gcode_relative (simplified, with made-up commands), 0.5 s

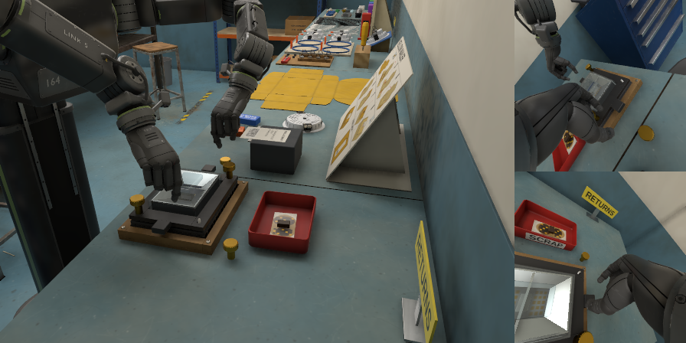R 489 -140 107, -2 0 -100, 95 -32 -1, 21, tips 13 16 105, 13 63 106, 5 37 61, -8 34 53, -18 33 48. L 457 99 105, 1 1 -100, 10 100 1, 21, tips 13 -16 105, 13 -63 106, 6 -37 61, -9 -34 53, -19 -33 48. Base. Camera 929 -600 473, -43 77 -47, 87 49 -1

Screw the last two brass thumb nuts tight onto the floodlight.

T1 G91 G1 X86.7 Y6.7 Z-5.7 A0.2 B0.5 C35.8 S21.5
T1 M100 (ring) 0.0 0.0 1.3
T1 M100 (little) 1.0 -1.0 2.2
T2 G91 G1 X-22.2 Y24.7 Z-38.8 A-0.4 B0.1 C27.4 S21.2
T2 M100 (ring) 0.0 -0.1 1.0
T2 M100 (little) 0.9 -0.4 1.8
M100 (base) 0.3 0.1 0.0
